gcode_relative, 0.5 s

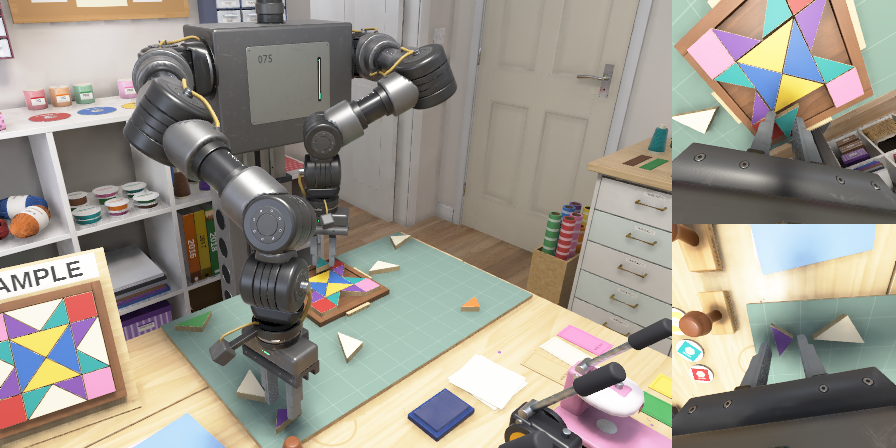R 649 -337 45, 0 0 -100, -97 -24 0, 37. L 335 -52 53, 0 0 -100, -66 -75 0, 26. Base. Camera 1165 -604 604, -74 52 -42, 58 82 0

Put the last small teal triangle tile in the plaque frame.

T1 G91 G1 X-0.5 Y0.2 Z-12.9 A-0.3 B-0.3 C0.0 S21.1
T2 G91 G1 X2.5 Y1.0 Z-9.8 A-0.3 B-0.3 C0.0 S35.9
